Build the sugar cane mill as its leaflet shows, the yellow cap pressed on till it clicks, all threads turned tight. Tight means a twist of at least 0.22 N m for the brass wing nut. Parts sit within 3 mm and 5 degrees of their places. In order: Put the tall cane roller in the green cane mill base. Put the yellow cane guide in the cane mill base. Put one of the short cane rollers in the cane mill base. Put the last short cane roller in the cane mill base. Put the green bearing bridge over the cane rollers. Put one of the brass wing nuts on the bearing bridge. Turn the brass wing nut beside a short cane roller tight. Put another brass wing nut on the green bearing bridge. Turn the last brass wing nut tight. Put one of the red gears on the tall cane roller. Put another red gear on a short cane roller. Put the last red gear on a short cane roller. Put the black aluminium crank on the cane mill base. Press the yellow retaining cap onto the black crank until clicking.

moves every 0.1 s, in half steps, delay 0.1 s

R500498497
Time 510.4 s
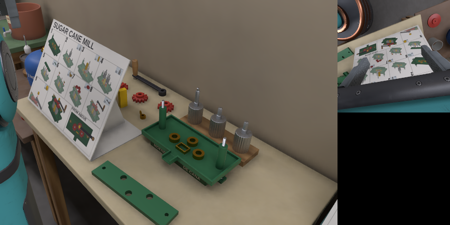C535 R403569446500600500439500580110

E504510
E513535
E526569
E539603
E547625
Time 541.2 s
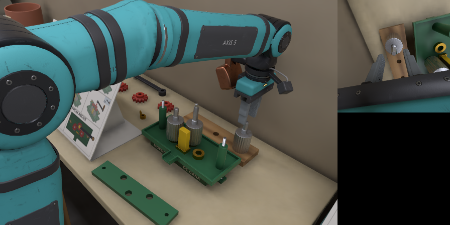C535 R563621414500600501429500430040

R499530499
R499516499
hold
hold
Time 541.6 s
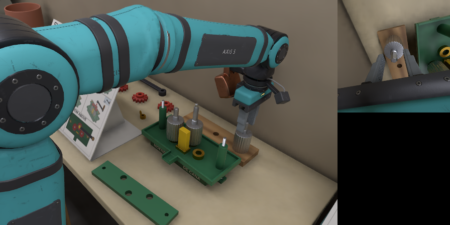C535 R563626414500600500429500430040

R499498499500500500460
hold
hold
hold
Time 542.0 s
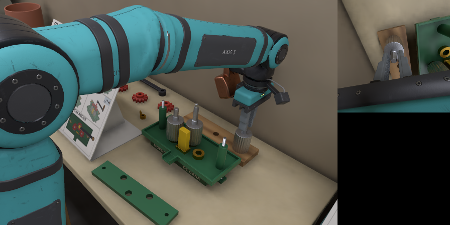C535 R563626414500600500429500430012

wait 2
R500478500
R499454499
R489420494500502500500
R474394486500506500500
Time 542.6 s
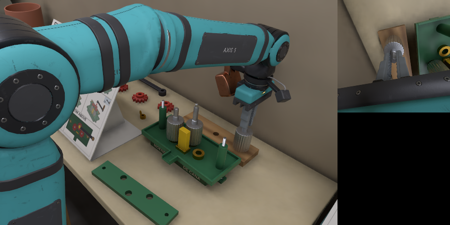C535 R563622414499600500429500430012

R449382475501512499500
R424386463501518499500
R405392455501522499500
R395402450500524500500
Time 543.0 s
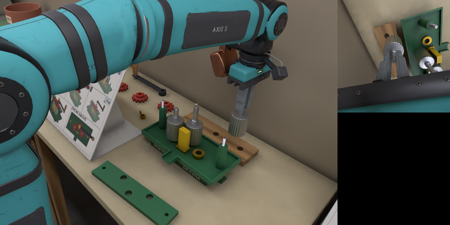C535 R553605409500600500423500436012

R391418449500524500500
R392438450500526500500
R407484455500522500500
R427530465502518501500
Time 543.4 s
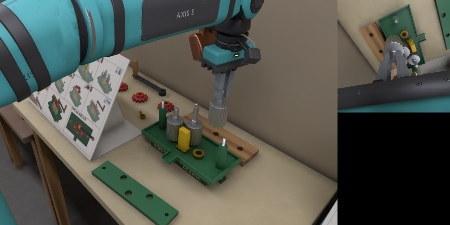C535 R536595402500600500415500447012

R454570479
R477584489500506500500
R490578494
R495564497
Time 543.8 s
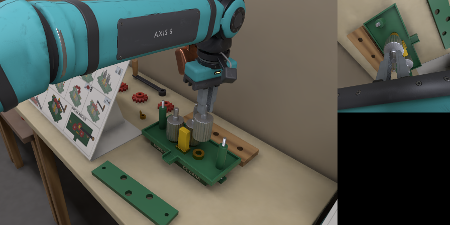C535 R531607399500600500413500451012

R497538498
hold
hold
hold
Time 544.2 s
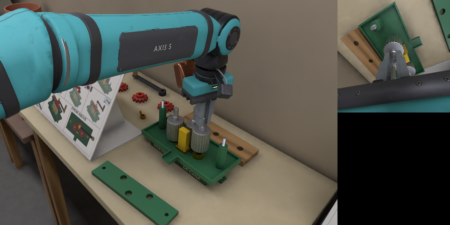C535 R531613399500600500413500451012

hold
R499504497
R497514496
R497522496
R497524498
R498514499
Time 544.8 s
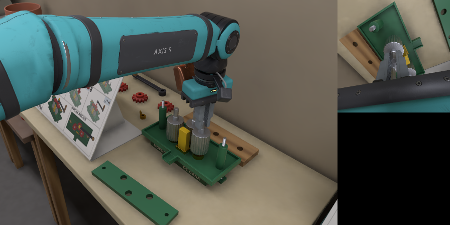C535 R531616399500600500413500451012

hold
hold
hold
R499500497500500500518
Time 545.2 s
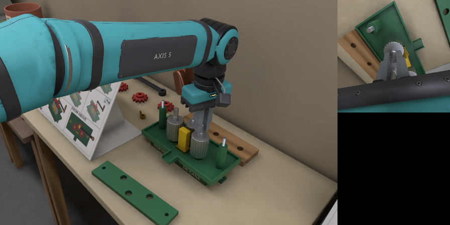C535 R531618399500600500413500451012

hold
hold
hold
hold
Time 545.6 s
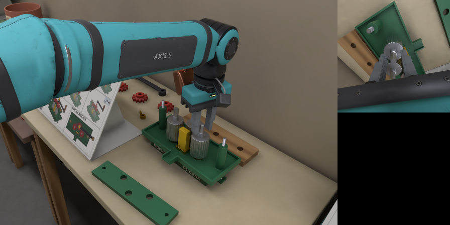C535 R531618399500600500413500451030

hold
R498478499
R497456498500498500500
R484428491500496500500
R468418480500492500540
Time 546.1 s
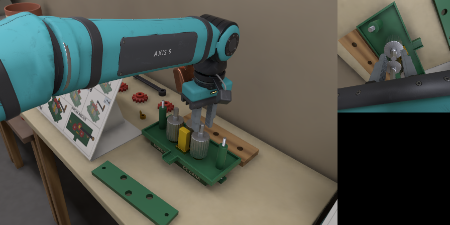C535 R530613399500600500413500451030

R440452464500486500540
R416498449500478500540
R399546439500474500500
R394568436500472500500
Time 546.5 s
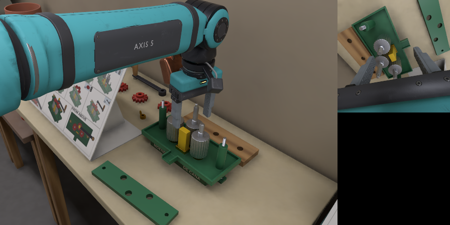C535 R519610392500600500418500442080

R393576437500474500500
R393578436500474500500
R394580436500474500500
R396580437501474501500
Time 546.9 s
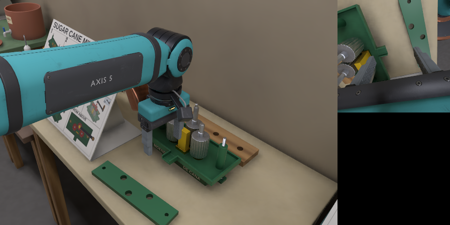C535 R502622382501600500428500431080

R408586446501478501500
R427590457500482503500
R453586472
R476572484498494501500
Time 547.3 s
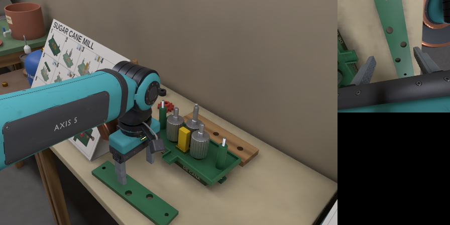C535 R490637374500600500436500423080

R489546493500498500500
hold
hold
hold
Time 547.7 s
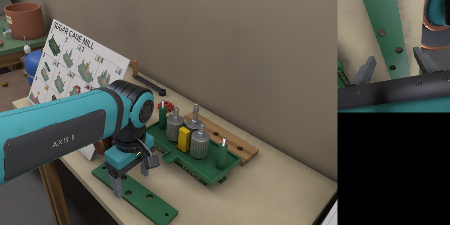C535 R488643374500600500436500423080

hold
R501514502
R501528502
R501540502
R500540500
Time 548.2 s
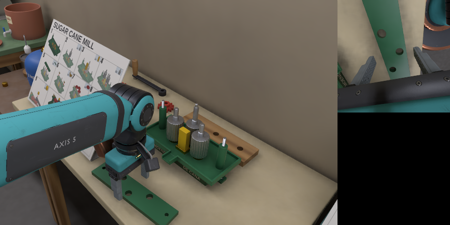C535 R489646374500600500436500423080

R499530498
hold
hold
hold
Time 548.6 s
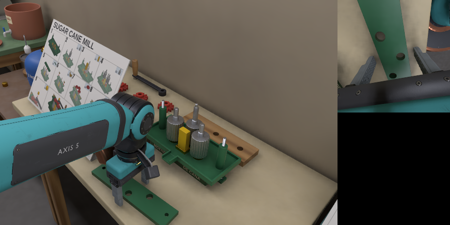C535 R489650374500600500436500423080

R498500501500500500460
R498498501500500500460
R500498500500500500460
R500498500500500500460
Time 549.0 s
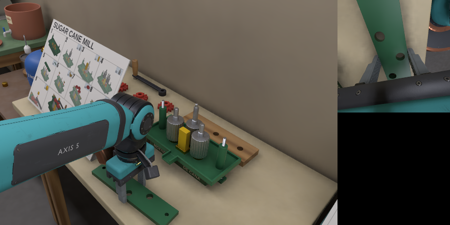C535 R489650374500600500436500423056

R500498500500500500490
R500498500500500500490
R500498500500500500490
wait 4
R499478498
R496456498500506500500
R490432490500522500500
